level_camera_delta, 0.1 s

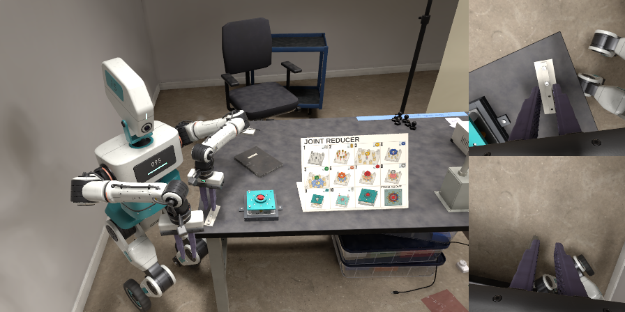R -201 870 702, 0 100 0, -100 0 -8, 25. L -153 923 973, 0 100 0, -96 0 28, 21. Base. Camera 990, -3 57 82, 100 6 0

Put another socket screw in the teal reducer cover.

R500500500500500500500 L500508500500500500500 B500500500
